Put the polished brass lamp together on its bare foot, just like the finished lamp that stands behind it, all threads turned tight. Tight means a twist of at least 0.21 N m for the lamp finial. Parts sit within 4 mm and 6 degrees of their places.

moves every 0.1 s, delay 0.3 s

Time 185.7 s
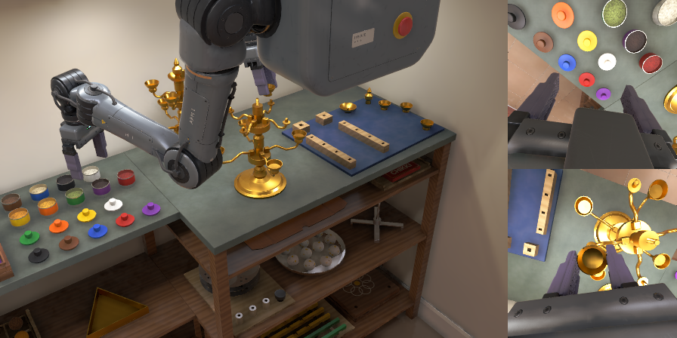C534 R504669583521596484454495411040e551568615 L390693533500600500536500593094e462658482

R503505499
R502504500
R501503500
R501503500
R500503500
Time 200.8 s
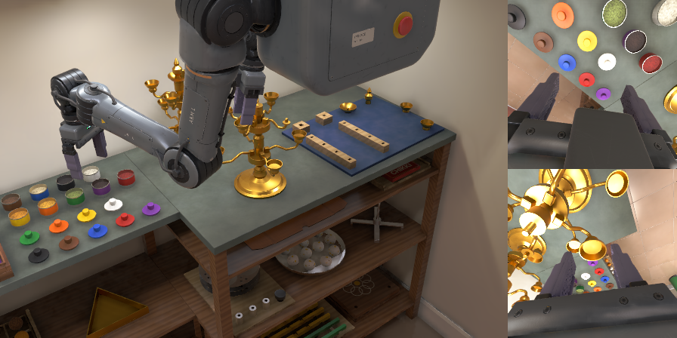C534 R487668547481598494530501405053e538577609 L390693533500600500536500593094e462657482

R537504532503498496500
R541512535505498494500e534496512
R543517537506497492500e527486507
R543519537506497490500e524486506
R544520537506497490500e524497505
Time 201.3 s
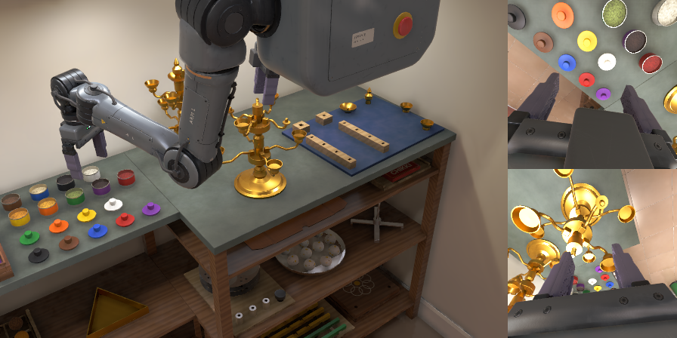C534 R502662559485599497532502405056e555572617 L390693533500600500536499593094e462658482

R544521537506497490500
R543520537506496490500
R543520537506496490500
R543520538507497490500e520505502
R543520537506497489500e517506501
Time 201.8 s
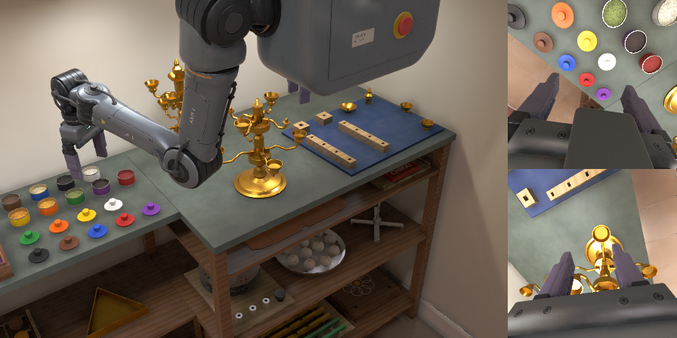C534 R526672579502600508538506408056e570569620 L390693533500600500536499593094e462657482

R543520537506497489500e517508501
R543520537506497490500e518509501
R543520537506496490500e521512500
R543520537505496489500
R543519537505497489500
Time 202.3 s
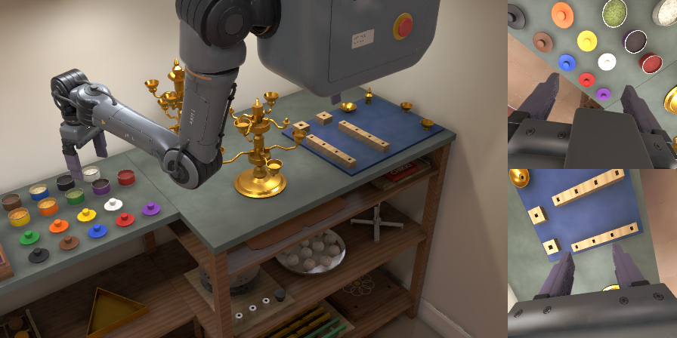C534 R550684600521596519545508411056e582573621 L390693533500600500536499593094e462658482

R542519537505497490500
R542519536505497490500e514515497
R543519537505497489500e519521496
R543519536505497489500e520525494
R542519536505498490500e522526492
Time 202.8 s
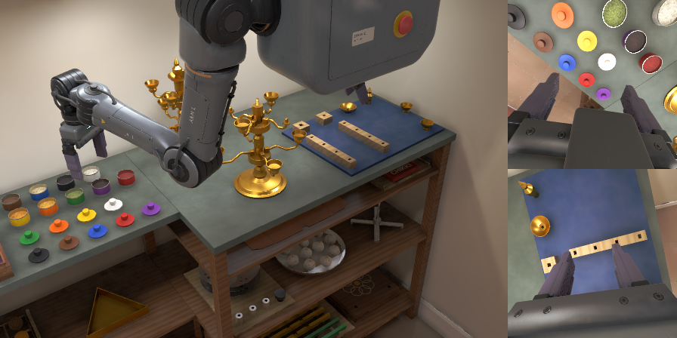C534 R574695620537588530553506415056e593580621 L390693533500600500536499593094e462657482

R541520536504498491500e522526490
R541521536503498492500e524525488
R540522535503498494500e524523487
R538522532502499496500e516517490
R532521529501499498500e509513493
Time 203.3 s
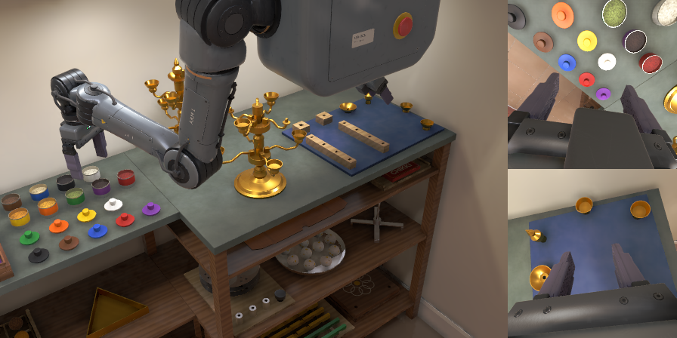C534 R598706640553576538557502418056e604593617 L390693533500600500536499593094e462658482

R522518522e506512494
R513515512e503509496
R505508505e501505498
hold
R499500501
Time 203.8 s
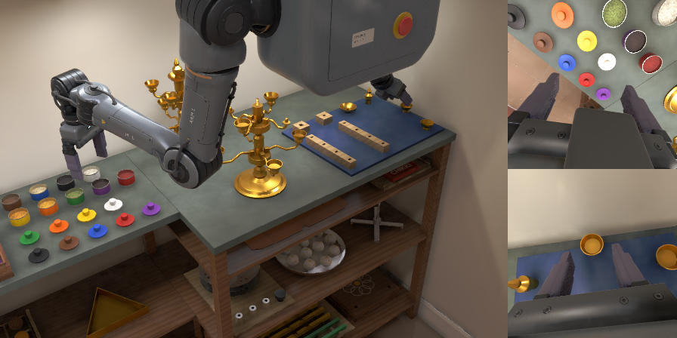C534 R617717657558570541559499419056e611602612 L390693533500600500536499593094e462657482

hold
R500502501
R505508504501500500500
R510515508
R512517508
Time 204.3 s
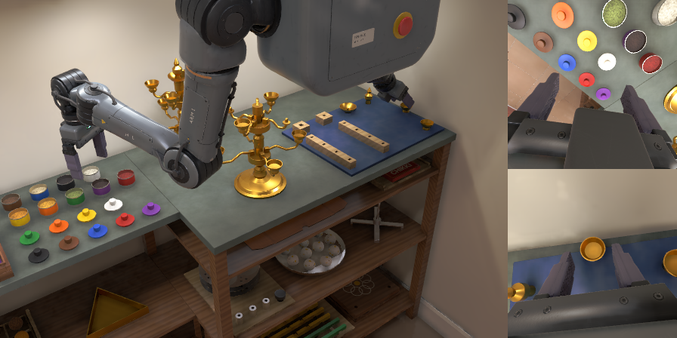C534 R619719658557571541559499419056e611603611 L390693533500600500536500593094e462657482

R510514507
R506507504
hold
hold
R500500500500500500460
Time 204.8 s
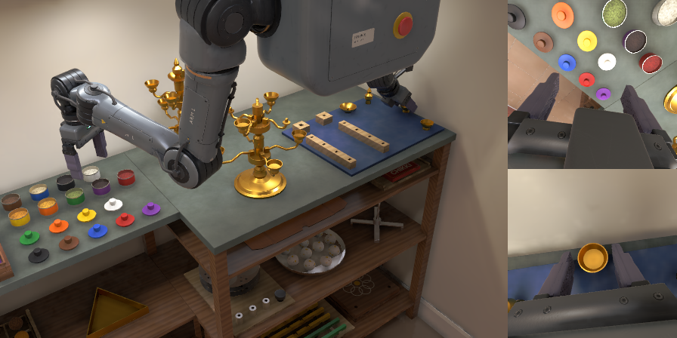C534 R623726662557570542559500419056e609608610 L390693533500600500536500593094e462657482

R500500500500500500460
R500500500500500500460
hold
R500500500500500500460
R500500500500500500490
R500500500500500500490
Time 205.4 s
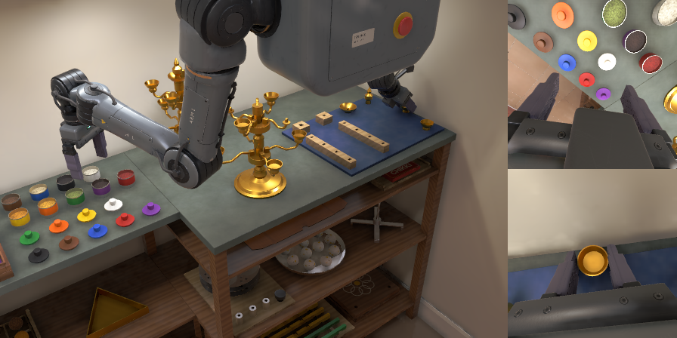C534 R624726662557570542559500419041e609608610 L390693533500600500536500593094e462657482

R500500500500500500490
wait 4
R497490497
R492480491499499500500
R482474481494496499500
R472473470488492497500
R464475463480485496500e502481505
R462478460473478495500e499481506
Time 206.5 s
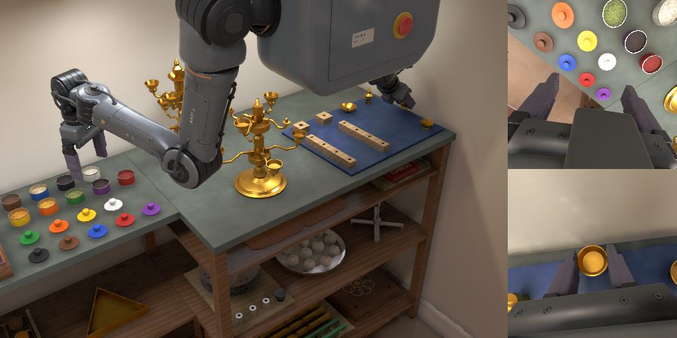C534 R621720659557571542560499420041e612605611 L390693533500600500536499593094e462657482

R464480460467472495500e500482505
R465483461464467496500e500484504
R465484462464464499500e500485503
R465484461465463502500e500487502
R465483461466462504500e501487502
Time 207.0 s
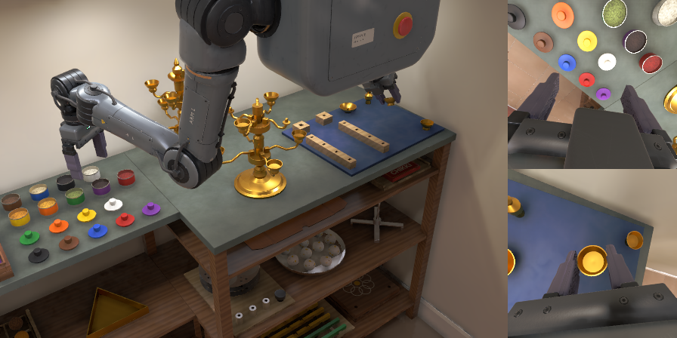C534 R602708639549583526584464459041e614594613 L390693533500600500536500593094e462658482

R465483461468461507500e499488502
R464483461470460510500
R464483461471459512500
R464482462473459515500
R463482462475459518500
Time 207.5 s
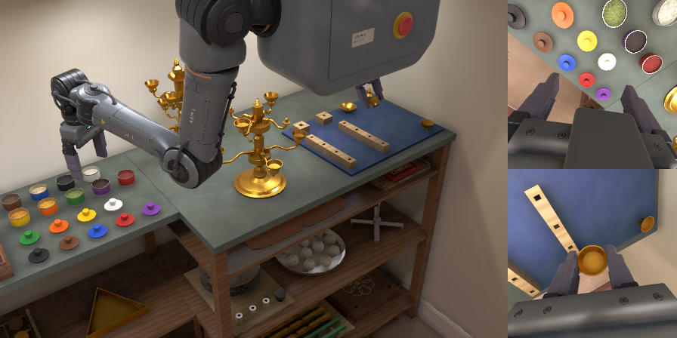C534 R582699618533595499584471546041e615586614 L390693533500600500536500593094e462657482

R464482461477459520500
R463481461479459522500
R463481462481459525500e498496501
R463481462483460528500e498497501
R463480462485461530500e498498501
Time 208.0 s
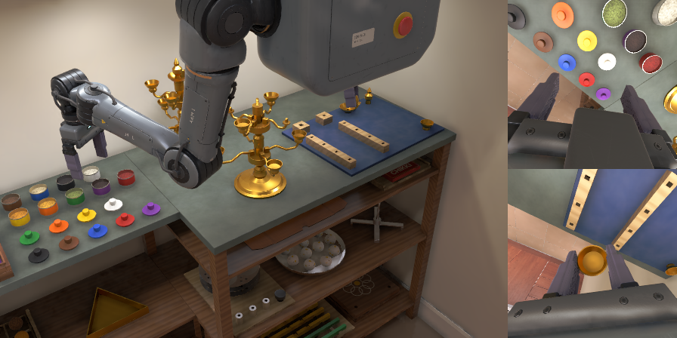C534 R563689597513595473525524594041e615583615 L390693533500600500536500593094e462657482

R463480462486462532500e497500501
R463480462488464534500e495502502
R462479461491466536500
R460479459494470534500
R459480458495475530500
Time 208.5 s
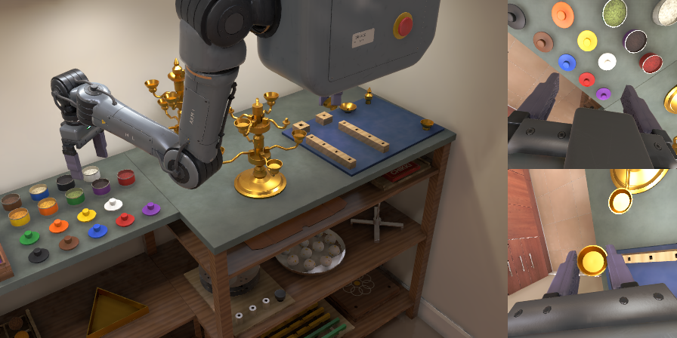C534 R543678576492585449440537571041e613582615 L390693533500600500536500593094e462658482

R460483460497483522500
R465487464498491514500
R474496474499496507500e474508505
R484503484e478504504
R492503493e488502502
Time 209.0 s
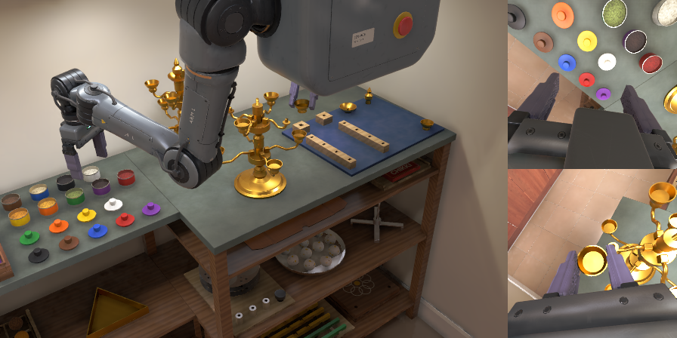C534 R522668555477572435405500532041e605586618 L390693533500600500536500593094e462657482

Re498502500
R500500500
hold
hold
R499501502
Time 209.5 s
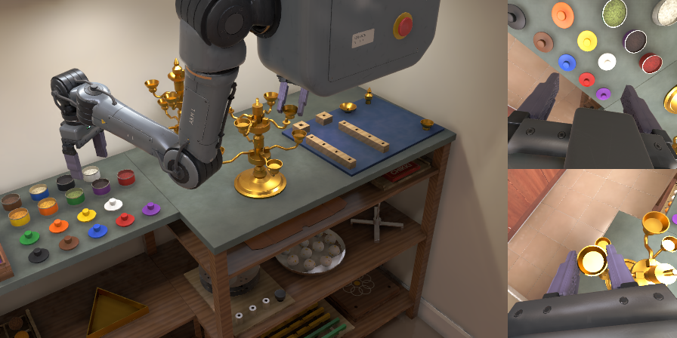C534 R516668549476571434405496530041e597588619 L390693533500600500536500593094e462658482

R498502504
R498502505501500499500
R499502504
R498502504501500499500
R498503504
R498502504501500499500
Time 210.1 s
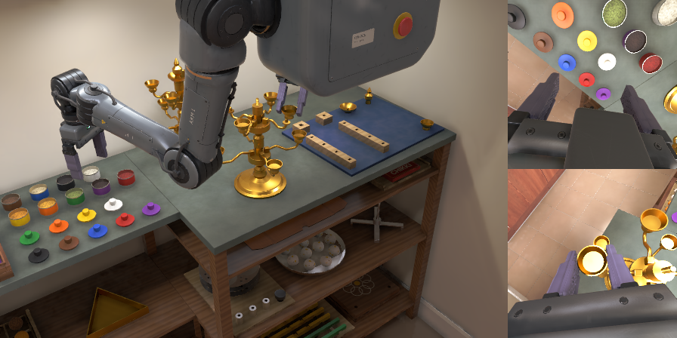C534 R515669550477572434405497530041e596588619 L390693533500600500536500593094e462658482

R498502504
R498503504
R499504503
R500503501
R500503501
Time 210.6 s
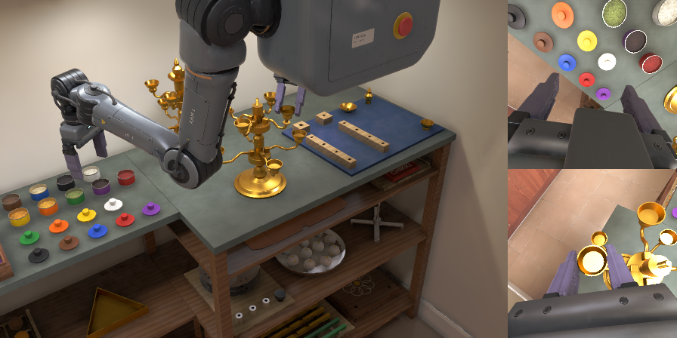C534 R514670552478573436405498530041e594588620 L390693533500600500536500593094e462658482

R500503501
R500503500
R500503500
R500504500
R500505500
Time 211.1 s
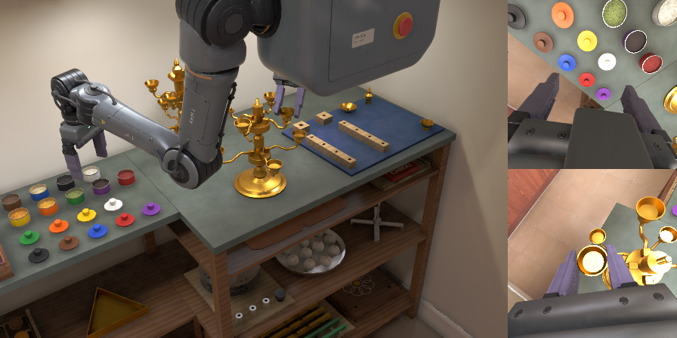C534 R514672553478573435405498530041e594589620 L390693533500600500536500593094e462658482

R500504500
R500502500
R500501500
hold
hold
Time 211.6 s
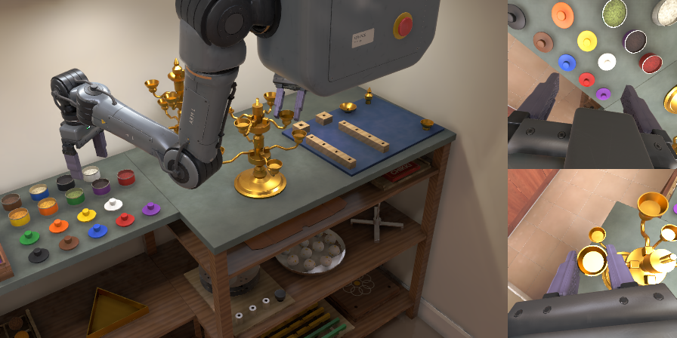C534 R514674553478573435405498530041e594590619 L390693533500600500536500593094e462658482

R500501500500500500513
hold
hold
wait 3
R501494505
R504484514
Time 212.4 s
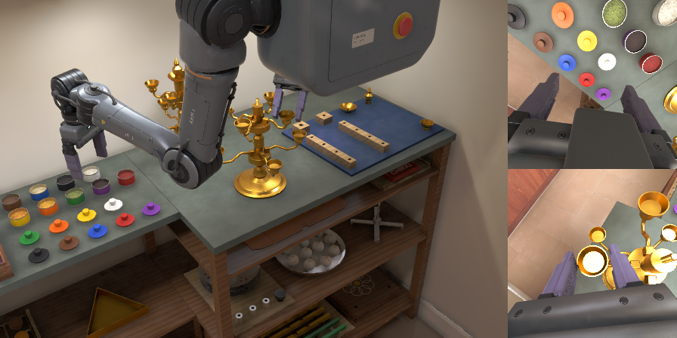C534 R514675553478573435405498530054e594590619 L390693533500600500536500593094e462658482

R511482521501501499500
R520489523500501498500
R530500525500506493500
R541511528502514485500
R547517529504522478500e533492490
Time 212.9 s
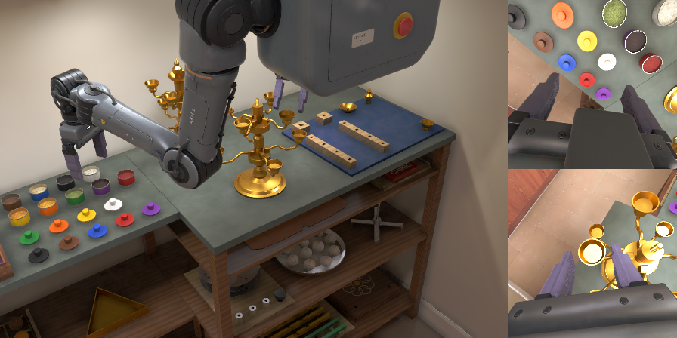C534 R516670558478573436405498531054e598586619 L390693533500600500536499593094e462658482

R547520528505530472500e527494491
R545520527507536469500e523496491
R543520525509539469500
R542519525510541471500
R542520525511542474500
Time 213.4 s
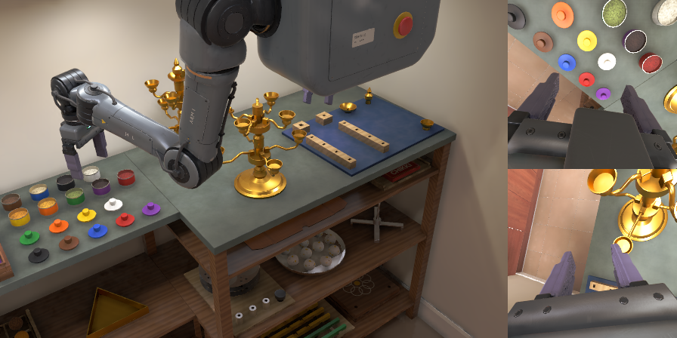C534 R538675574483582446424524560054e615582615 L390693533500600500536499593094e462658482

R542520525513543477500
R542519525514544479500
R542519525516545481500e515499491
R542519526517545484500
R541518526519545487500
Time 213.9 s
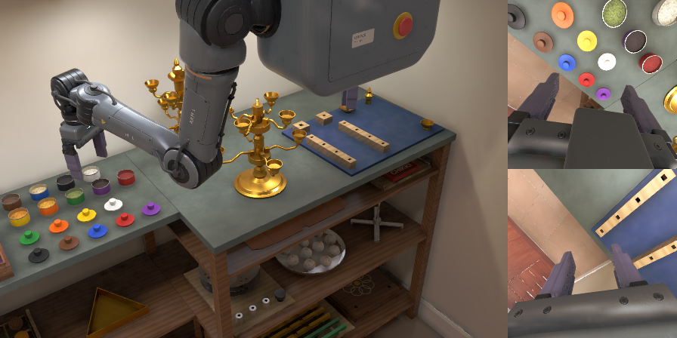C534 R562686587497596471506529596054e627583609 L390693533500600500536499593094e462658482

R542518525520545490500
R542517525521545493500
R542517525522545496500
R541517525524545498500
R541518525525544501500
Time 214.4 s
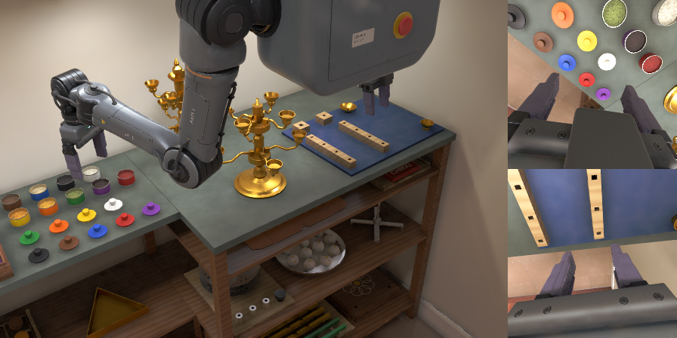C534 R585696601513599499581490558054e636584602 L390693533500600500536499593094e462657482

R542519526525542504500
R546520527525539505500
R545521527521531505500
R541523525515520505500
R532521520509511503500
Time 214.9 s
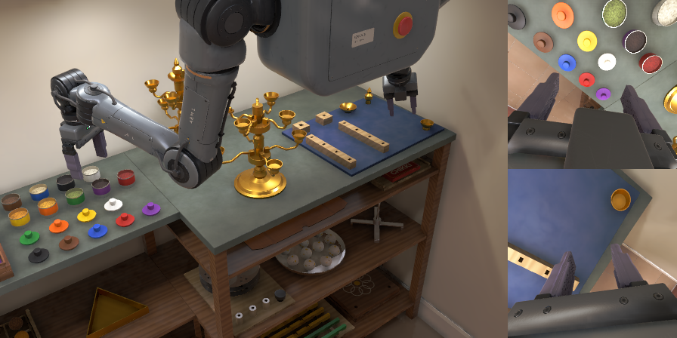C534 R608706615526593527594483470054e643585595 L390693533500600500536500593094e462657482

R521517513
R509512508501500501500
R503506503
hold
hold
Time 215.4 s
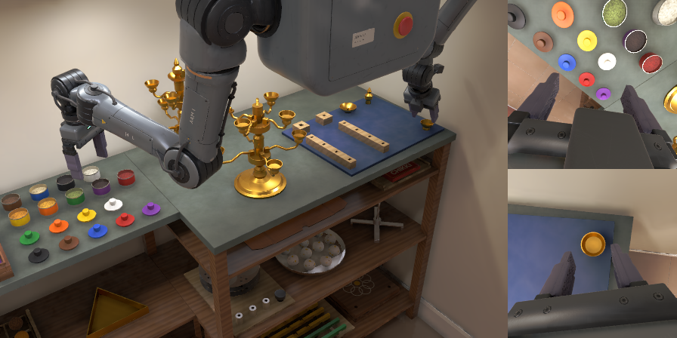C534 R629717627532586539578500437054e644588594 L390693533500600500536500593094e462657482

hold
R503509504
R506517508500501500500e493513504
R506518508
R506515506
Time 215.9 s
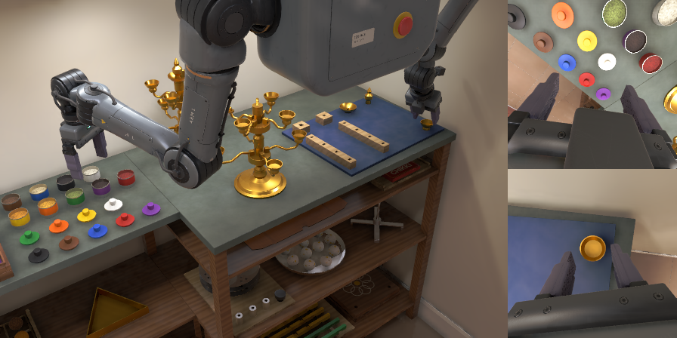C534 R629719628531586539578500437054e644589594 L390693533500600500536500593094e462657482

R502508504
hold
R500500500
R501500500500500500460
R500500500500500500460
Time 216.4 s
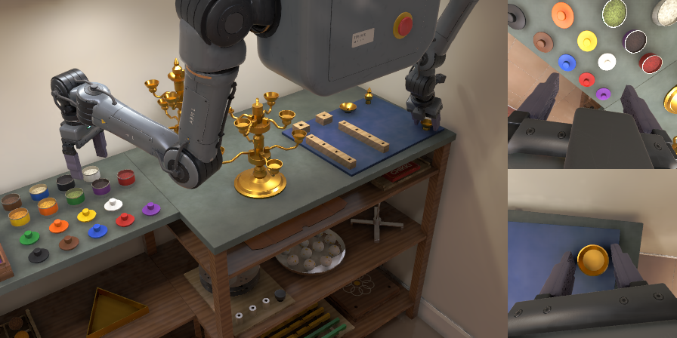C534 R632727631532586539577500437054e640594596 L390693533500600500536500593094e462658482

R500500500500500500460
hold
hold
R500500500500500500460
hold
hold
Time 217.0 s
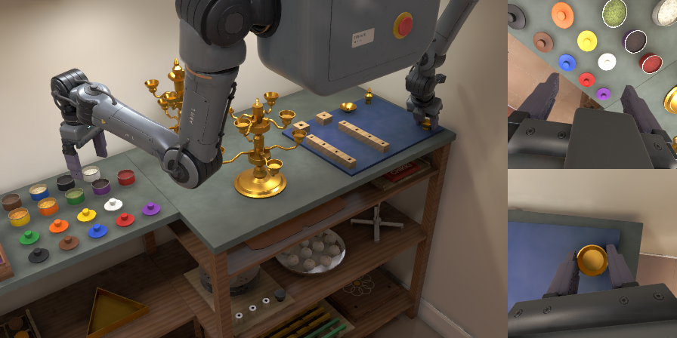C534 R632727631532586539577500437041e640594596 L390693533500600500536500593094e462658482

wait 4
R496489498
R490478496499499500500
R477472491499498500500
R463471485498496500500
R453472482497492500500
R451474482495488500500
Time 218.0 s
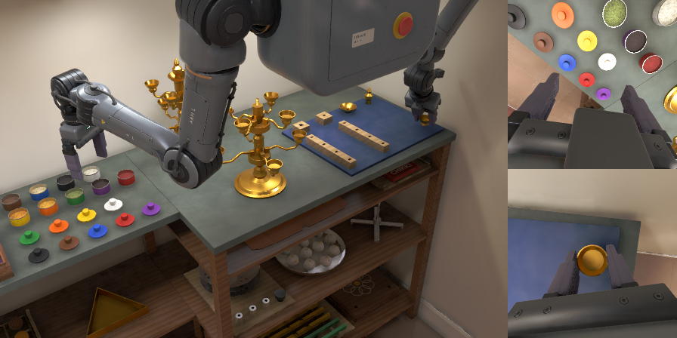C534 R629721630531587539578500438041e643591595 L390693533500600500536500593094e462658482

R450476481494484501500
R449477480493481501500
R449477480493479501500
R448477480494478501500
R448477480495478501500e483503516
